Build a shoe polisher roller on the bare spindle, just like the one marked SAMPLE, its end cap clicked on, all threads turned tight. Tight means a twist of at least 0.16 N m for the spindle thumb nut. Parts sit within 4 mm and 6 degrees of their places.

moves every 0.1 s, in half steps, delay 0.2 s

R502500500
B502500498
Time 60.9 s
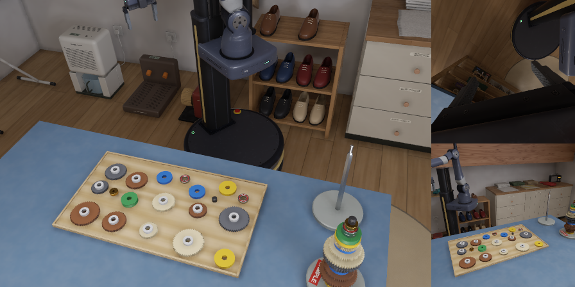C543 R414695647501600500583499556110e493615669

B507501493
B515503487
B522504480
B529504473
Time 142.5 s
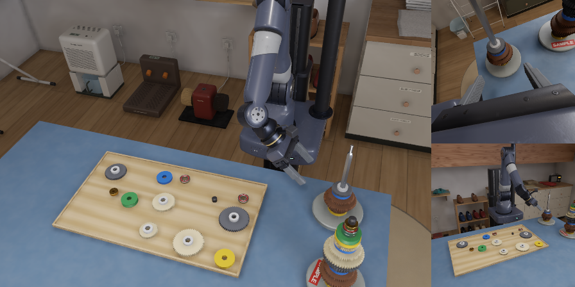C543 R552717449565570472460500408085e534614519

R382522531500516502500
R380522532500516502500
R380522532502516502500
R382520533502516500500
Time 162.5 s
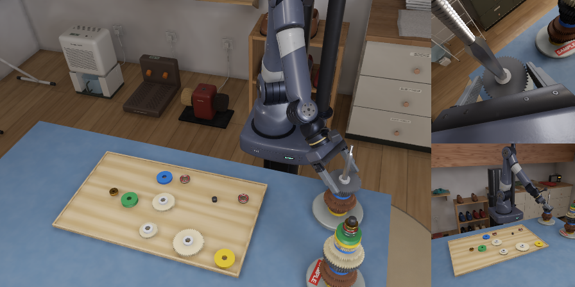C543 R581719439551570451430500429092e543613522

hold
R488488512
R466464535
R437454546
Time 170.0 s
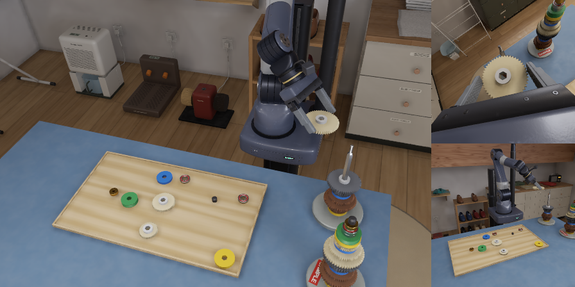C543 R563677455554571454435500424092e545617564

R498504498
hold
R498502498
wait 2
R525504479
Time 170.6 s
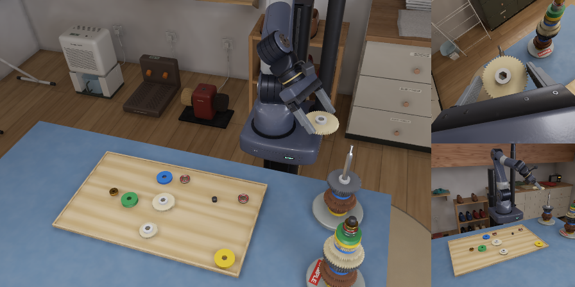C543 R563677455554571454435500424092e545617563

R551504456498498500500
R565504444
R565506442500498498500
R555522454
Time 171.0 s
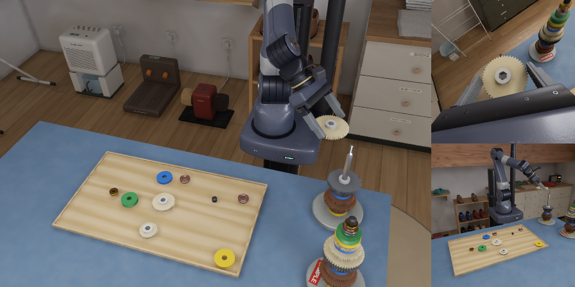C543 R571677449553571455436499423092e542615559

R537538467
R520550484498500498500
R503556495
R498558500
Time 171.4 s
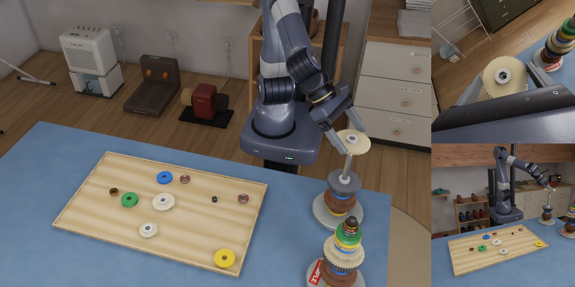C543 R581683440554571455437500423092e540613546

R498564500
R498582502
R498598500
R498590498
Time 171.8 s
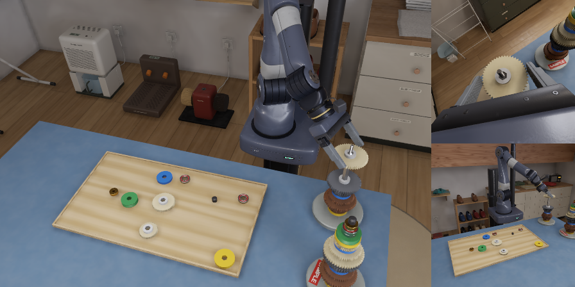C543 R581696440555570455436499423092e540612540

R498572500
R498544500
R498524500
R498510500
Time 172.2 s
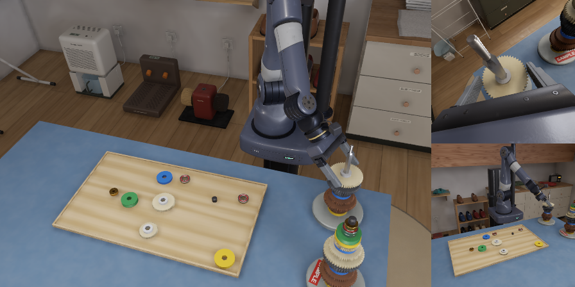C543 R581713440555570455436500423092e542613526

hold
hold
R498506500500500500513
hold
hold
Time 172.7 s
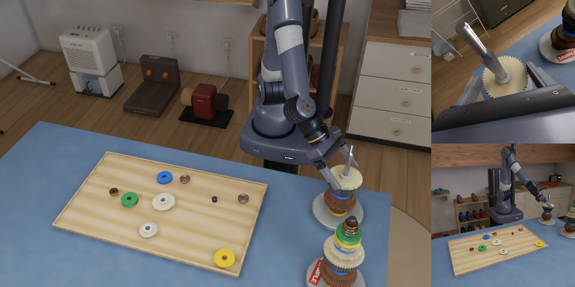C543 R581714440555570455437500423092e542613524

hold
hold
hold
hold
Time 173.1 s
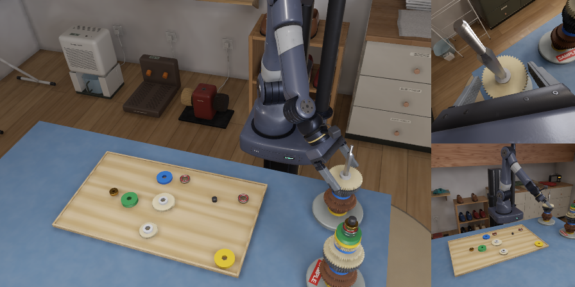C543 R581715440555570455437500423102e542613524

hold
R488490510
R466468528
R443454543
R421454547
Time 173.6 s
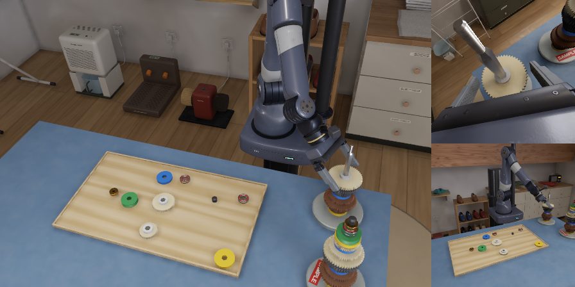C543 R580714440555570455436500423105e542613526

R405476537500500502480
R392508521
R386530508
R383538503
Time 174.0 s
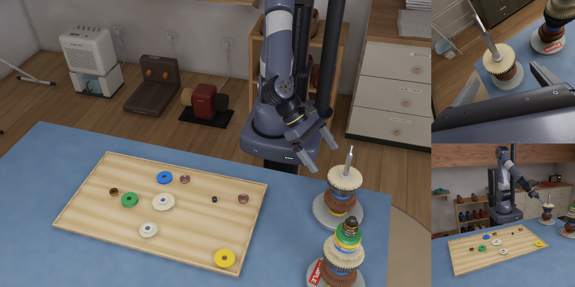C543 R564705449555570454436499423100e542613542

R383540503
R383540503
R383538503502500502500
R383538505
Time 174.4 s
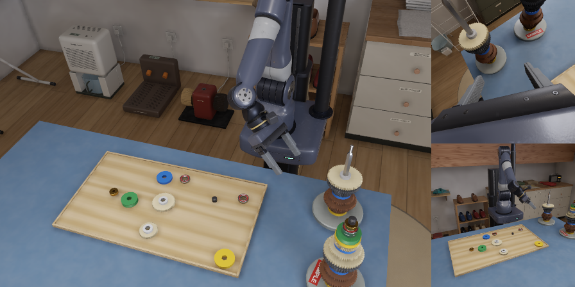C543 R540711451555570454436499423085e538613530

R381538505
R385538504
R385538502
R383538503
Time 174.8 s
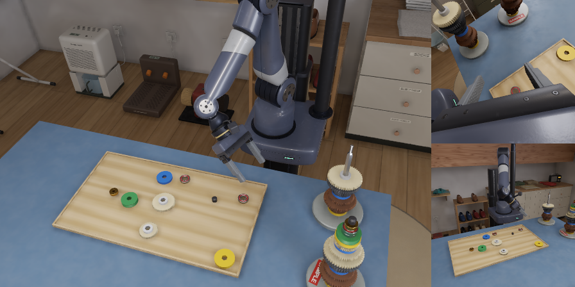C543 R514719452555570455436500423085e523616518

R383538505
R383538505
R385536504
R387536504
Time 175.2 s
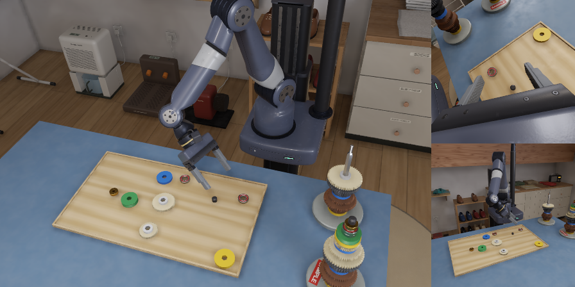C543 R489726453555570455437500423085e504624511

R385538504
R385538504
R399532504
R421526504
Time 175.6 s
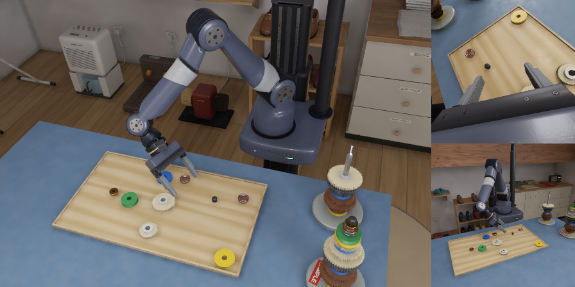C543 R463734453555570455437500423085e486636508

R452516503
R480508502
hold
hold
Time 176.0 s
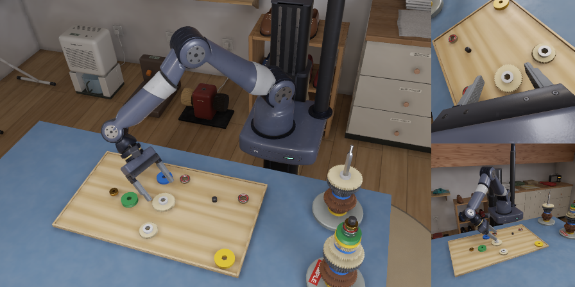C543 R446739454555570455437500423085e475647508

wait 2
R502500500
R504500501
R504500501
hold
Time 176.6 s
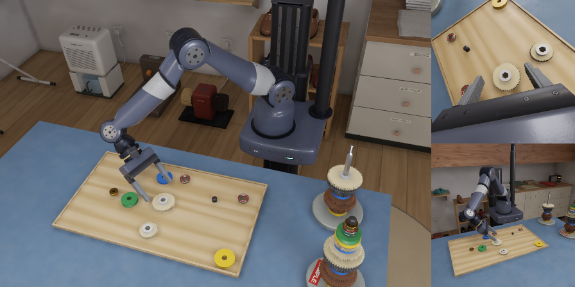C543 R445739454555570455436500423085e475647508

hold
R509524494
R514546489
R512554490
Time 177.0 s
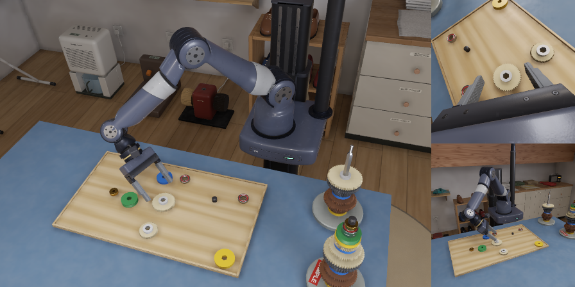C543 R446740454555570455436500423085e475647508

R506546497
R504534501
R502520502
hold
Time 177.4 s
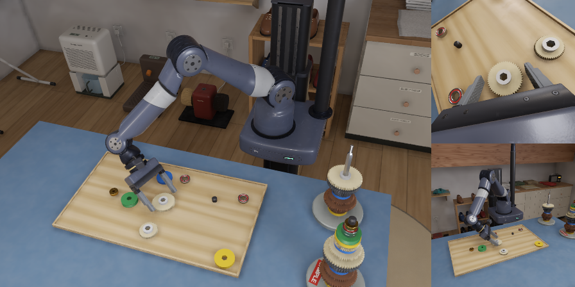C543 R448750452555570455437500423085e472652505

R500506500
hold
R500506500500500502500
R500506500500500502460
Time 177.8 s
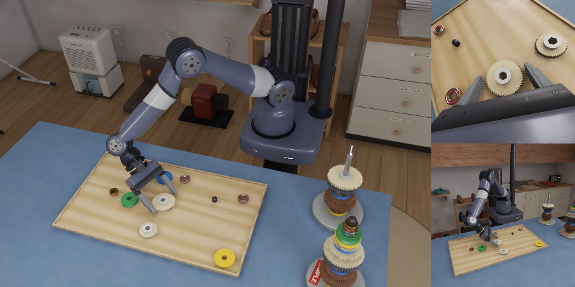C543 R448751452555570455436500423085e472653505

R500506500500500502460
R502506500500500502460
R502506500500500502460
R502498500500500502490
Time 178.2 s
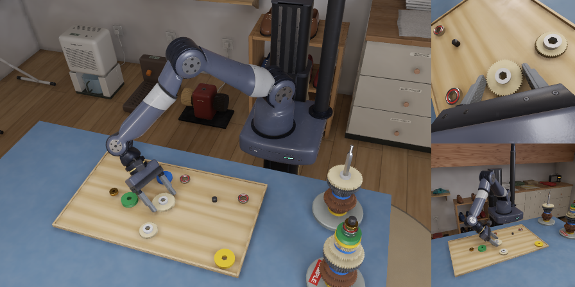C543 R448751453555570455436501423075e472653505

R504464501500500502490
R514426501498500502490
R547414502498502502500
R584422501
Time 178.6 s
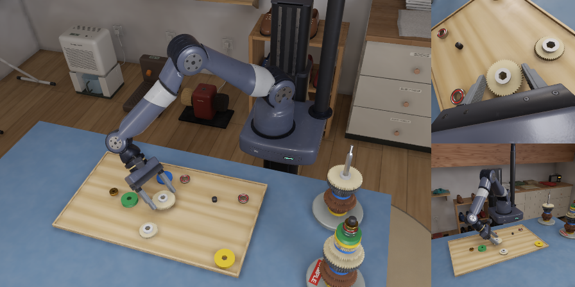C543 R448746452555571455436500423074e473651505

R606432503500502498500
R614438504500502498500
R614442504500502498500
R614442504500502498500
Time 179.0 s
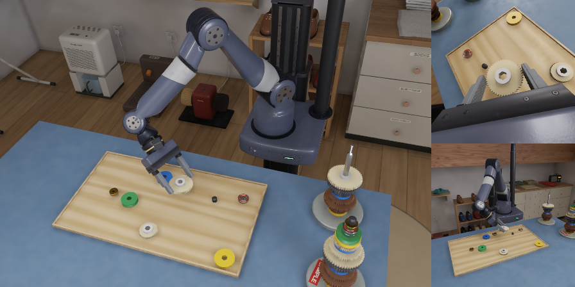C543 R467729453553571454435499424074e489634509

R614442504500502500500
R614442504500502500500
R614442504500502498500
R614442504500502498500
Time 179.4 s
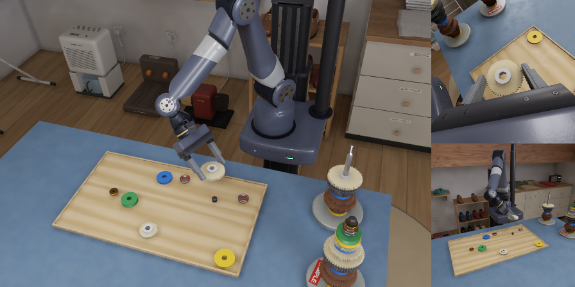C543 R492716453552571453433499426074e510620516

R614442502500502498500
R612442502500502498500
R612442502500502498500
R612440502500504498500
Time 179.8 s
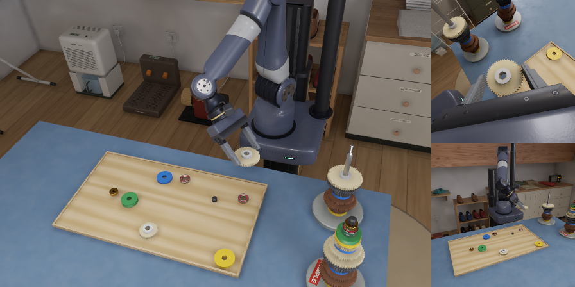C543 R517703454551571452432500427074e533613529

R614440504
R612440502498502498500
R612440502
R608442503500502498500
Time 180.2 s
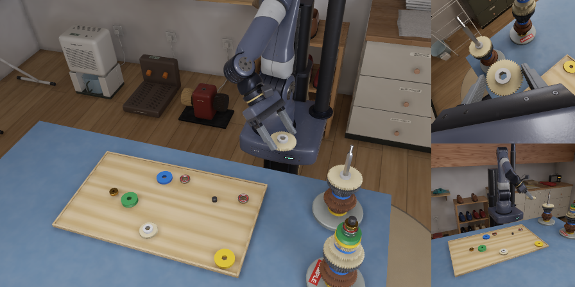C543 R542690454550571451430500429074e548613548

R592450502
R567462500500502498500
R538478499
hold
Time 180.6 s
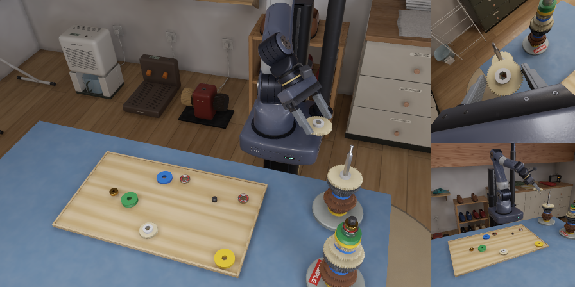C543 R563679455549571450429499430074e545617565

hold
R498502498500500498500
hold
hold
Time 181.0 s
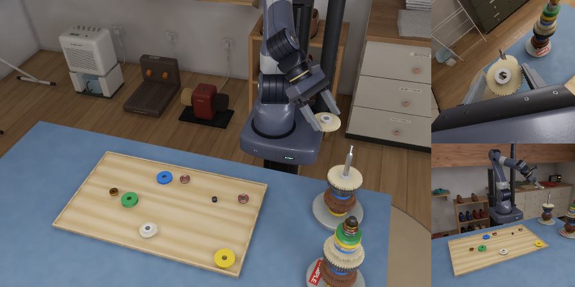C543 R567677455549571449428500430074e543618567

hold
hold
R498504498
R496504499
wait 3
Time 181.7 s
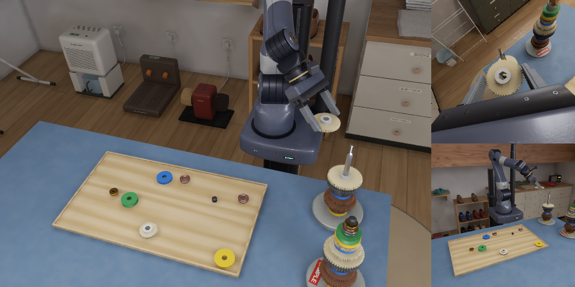C543 R566677455549571449428500430074e543618567

R524504473500498500500
R551504446
R561508434500498500500
R559514441
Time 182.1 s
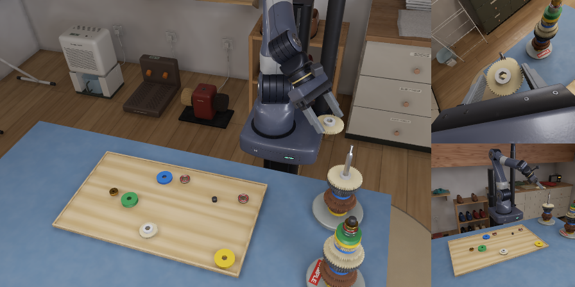C543 R570677451550571450429500430074e542617565

R541534458
R522552478
R507558493
R500564498
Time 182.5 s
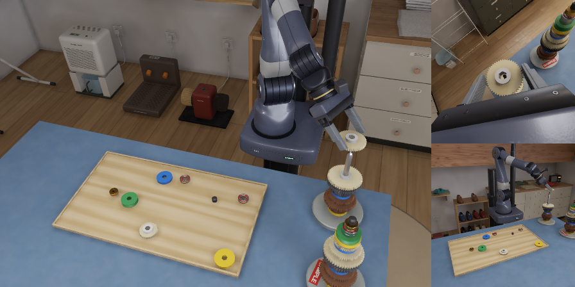C543 R581682440550571450429500429074e539613549

R498574500
R498586500
R498586500500498500500
R498574500
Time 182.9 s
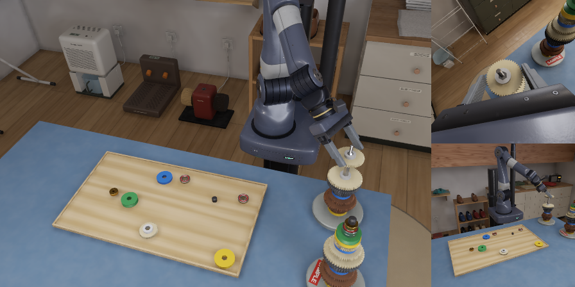C543 R581697440550571450429500429074e540613541

R498550500
R498526500
R498510500
hold
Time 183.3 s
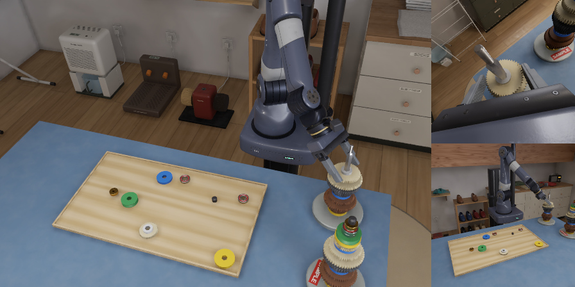C543 R581710440550571451430500429074e542613531

hold
R498506500500500500513
hold
hold
hold
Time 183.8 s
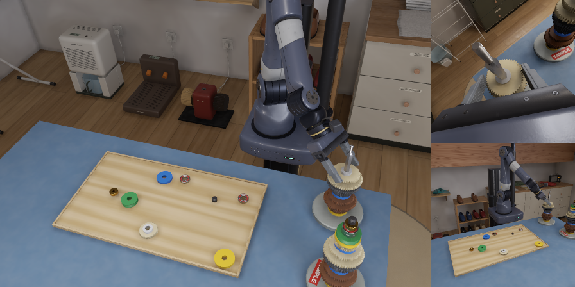C543 R581710440551571450430500429076e542613530

R488490512
R467466532
R442452551
R421456557
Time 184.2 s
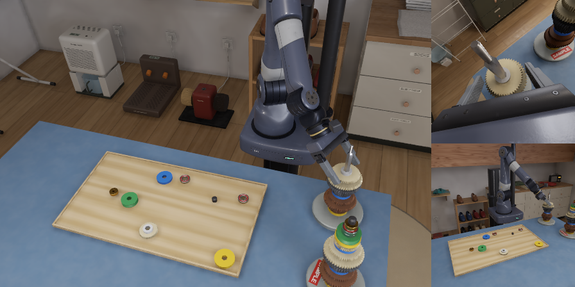C543 R580710440550571450430500429087e542612532

R402480552500500502476
R391514540
R386536531
R381542525
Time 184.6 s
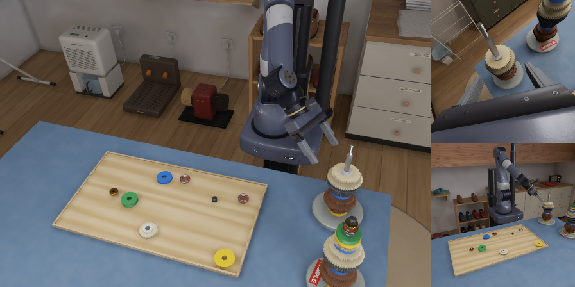C543 R564701452550570450430500429087e543613550

R381542525
R381542527
R383542527
R381542527
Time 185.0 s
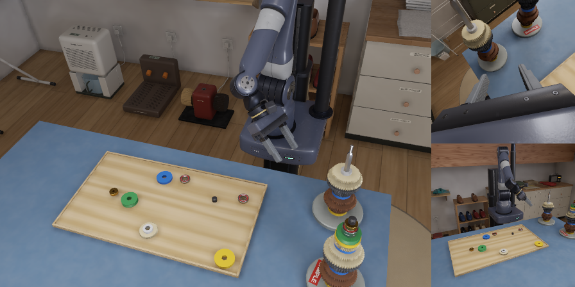C543 R539708458551570450430500429063e544613541

R379542528502500502500
R381542527
R383542527
R381542527
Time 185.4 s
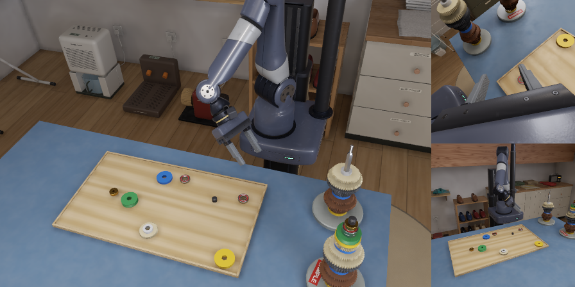C543 R513716464551570450430500429063e529614527

R381542527
R381542527
R381542529
R383540529
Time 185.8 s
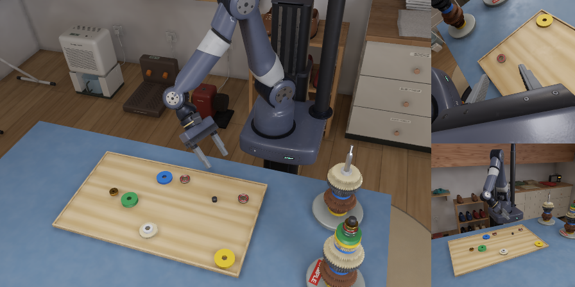C543 R488724470551570450430500429063e508620522

R381540527
R381542527
R395538525
R418530519
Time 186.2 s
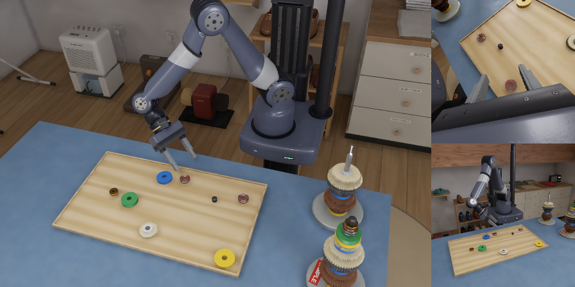C543 R462733476551570450430500429063e488631521

R447520511
R479510506
hold
R500502500
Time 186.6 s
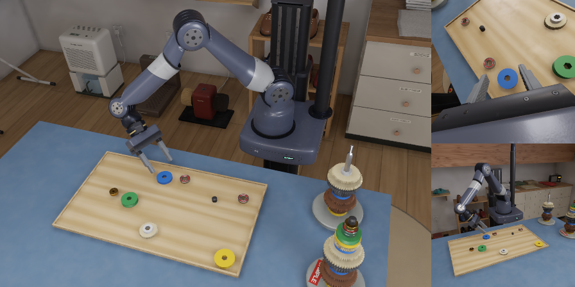C543 R444739481551570450430500429063e475641523

hold
R506514497
R515536491
R516548489
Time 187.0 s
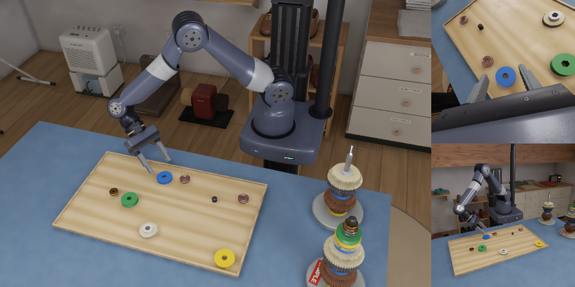C543 R443739481550571450430500429063e475642523

R511550492500500502500
R506540497
R504526499
R502514500
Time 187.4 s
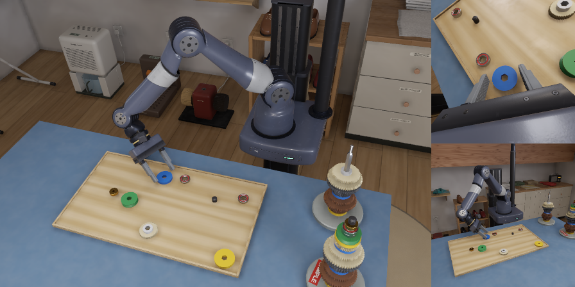C543 R446749479550571450430499429063e472645521

hold
R500506500
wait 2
R502506500500500500460
R502506500500500502460
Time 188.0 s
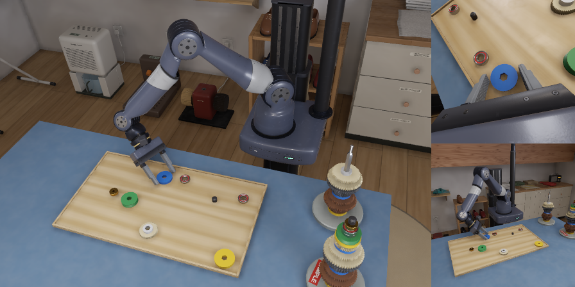C543 R446751479550571450430500429063e471647520

R500506500498500502460
R500506498498500502460
R500506498500500502490
R500506498500500502490
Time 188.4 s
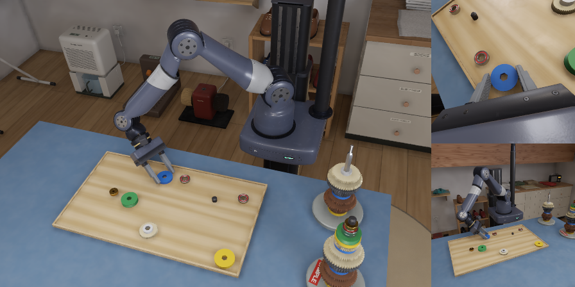C543 R446751479551570450430500429052e471647520

R500486498500500502490
R502450498
R526424495
R561422489498498500500
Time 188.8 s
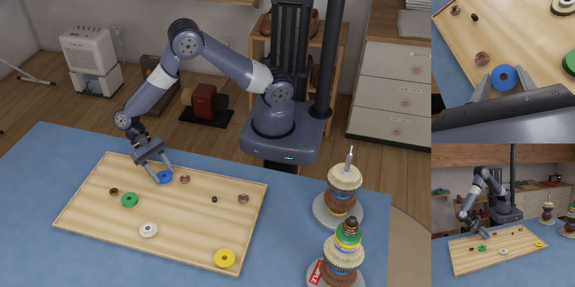C543 R446748479550571451430500429052e472646520

R588430480498496500500
R601438476500494498500
R605444475
R604448477500496498500
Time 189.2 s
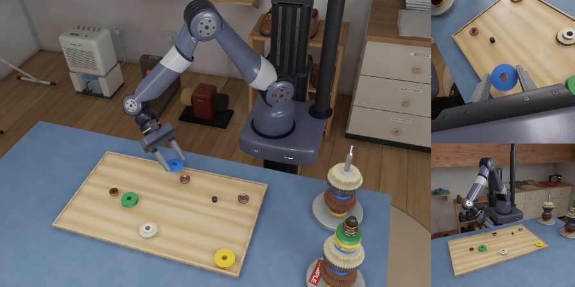C543 R460732475550571451431499427052e485633521

R606448477500494500500
R607448475500494500500
R605448475500494498500
R604448477
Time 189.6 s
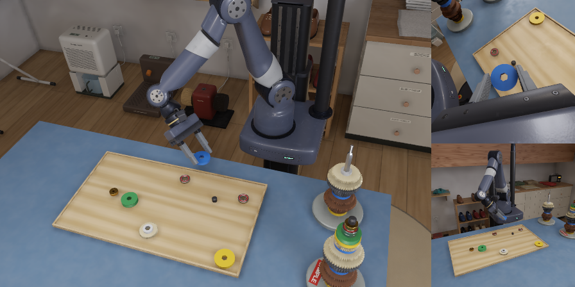C543 R483720470552572453434499425052e505621521

R606448477500496498500
R605448475500494498500
R605446475498494498500
R605446475498496498500
